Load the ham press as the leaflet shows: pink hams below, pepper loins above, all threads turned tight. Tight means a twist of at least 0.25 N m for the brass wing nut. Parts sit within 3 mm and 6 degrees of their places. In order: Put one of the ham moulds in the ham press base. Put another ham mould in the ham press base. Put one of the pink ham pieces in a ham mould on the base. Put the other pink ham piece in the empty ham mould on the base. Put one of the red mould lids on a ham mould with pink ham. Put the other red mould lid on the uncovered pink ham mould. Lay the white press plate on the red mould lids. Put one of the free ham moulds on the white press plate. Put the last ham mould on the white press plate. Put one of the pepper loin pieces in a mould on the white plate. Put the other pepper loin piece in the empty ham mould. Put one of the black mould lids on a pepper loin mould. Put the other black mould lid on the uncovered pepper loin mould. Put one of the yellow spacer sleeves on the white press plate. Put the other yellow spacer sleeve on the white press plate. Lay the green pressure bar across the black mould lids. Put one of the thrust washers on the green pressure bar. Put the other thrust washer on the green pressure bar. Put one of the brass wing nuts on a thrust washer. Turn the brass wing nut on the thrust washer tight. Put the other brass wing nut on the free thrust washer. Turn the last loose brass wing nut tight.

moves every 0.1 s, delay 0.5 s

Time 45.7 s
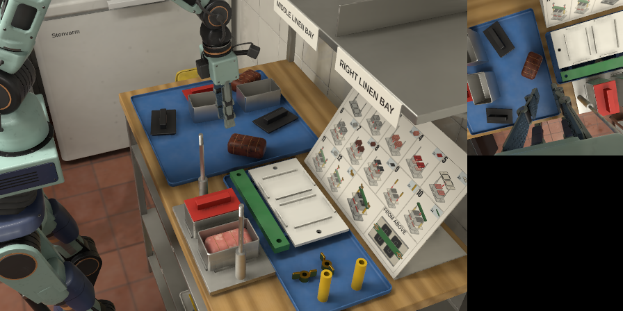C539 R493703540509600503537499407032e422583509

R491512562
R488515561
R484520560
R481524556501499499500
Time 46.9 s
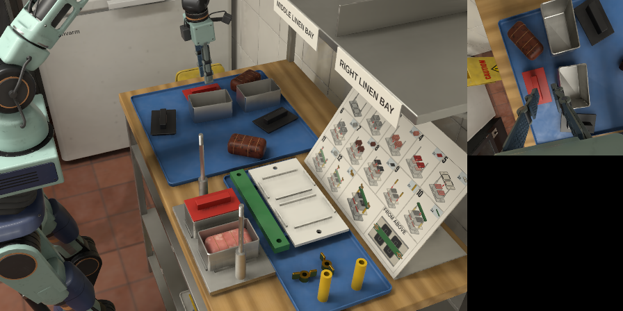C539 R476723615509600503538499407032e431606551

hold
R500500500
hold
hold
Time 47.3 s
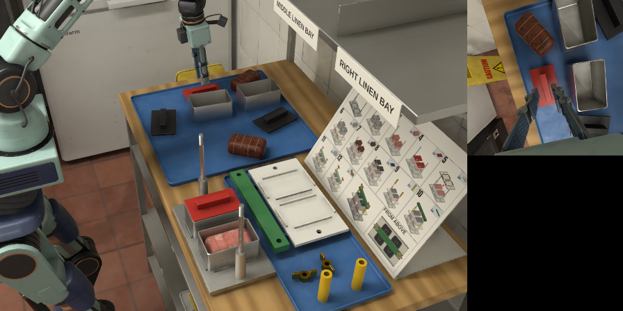C539 R474726618510599504538500407032e431608552

R500507500
R500514500500501500500
R500518500
R500519500
R500515500
R500509501500500500480
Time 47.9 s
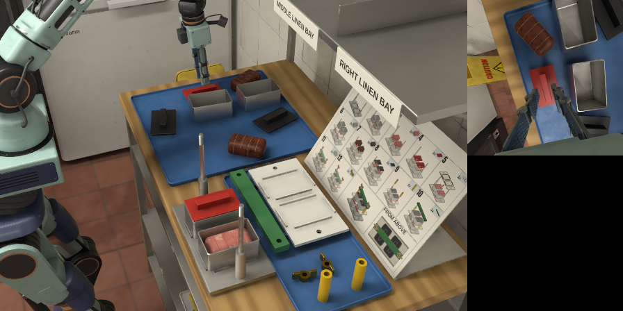C539 R474727618510599504538500407032e432608553

R499504500
R499502500
hold
hold
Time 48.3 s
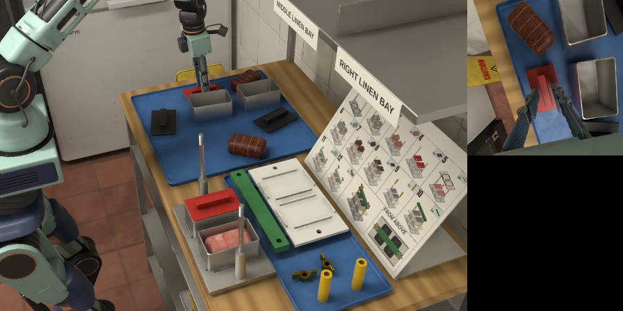C539 R475735618510599504537500407032e433612555

hold
R500490500500500500493
R500478499500500500504
R502460495
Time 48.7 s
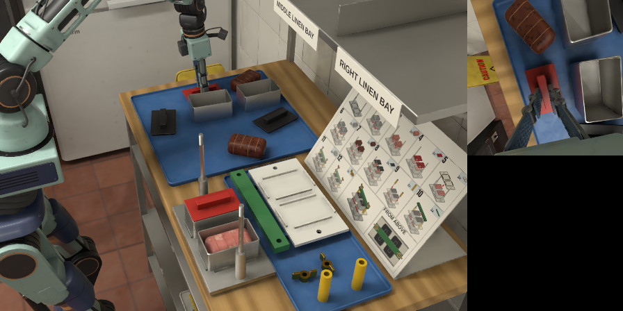C539 R474736618510599504537500407017e433612556

R505448489
R511451472
R516463456
R518476446
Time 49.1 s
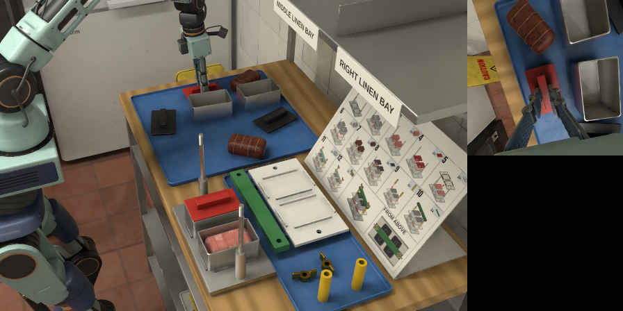C539 R474732618510599504537500407017e432610554

R518483442
R516489440
R516492439e497486465
R516495439e497489466
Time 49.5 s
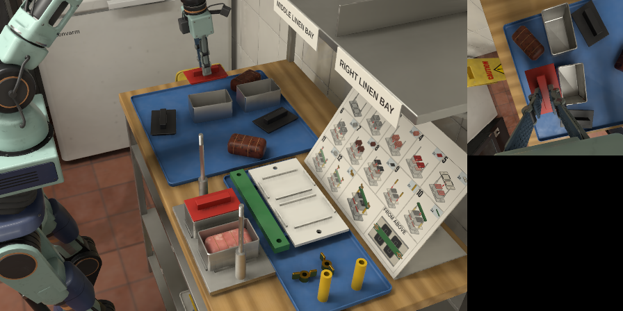C539 R479712607510599504537500407017e429598542

R515497439
R514498439
R514498438
R514499439
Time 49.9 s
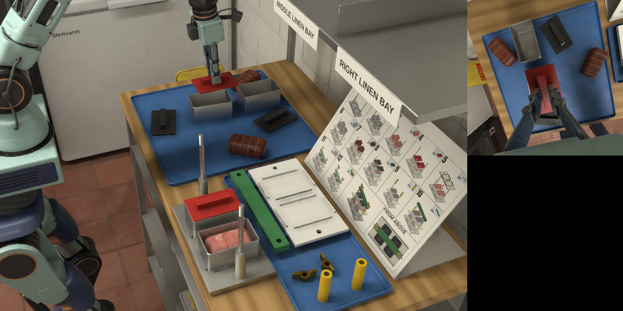C539 R486706581510599504537500407017e427589526

R514500439
R514499438
R513500438
R513500438
